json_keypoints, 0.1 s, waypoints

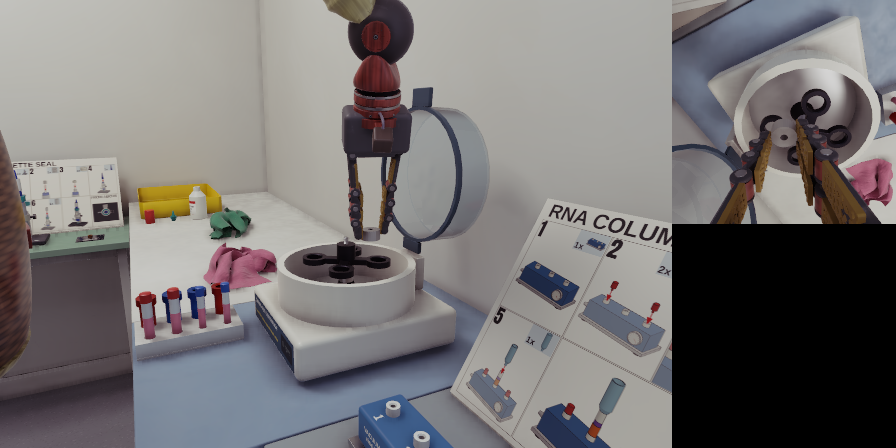R 631 -254 1037, 18 24 -95, -81 58 -1, 28. Base. Camera 150 -755 1204, 61 75 -24, 77 -63 -1
{"arm": {"points": [608.9, -283.3, 1151.0, 650.3, -268.5, 1036.8, 611.2, -240.4, 1036.4]}, "base": [0.0, 0.0, 0.000]}

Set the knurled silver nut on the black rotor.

{"arm": {"points": [611.8, -260.6, 1151.3, 646.7, -238.4, 1037.1, 614.0, -219.2, 1037.1]}, "base": [-0.2, -0.6, 0.000]}
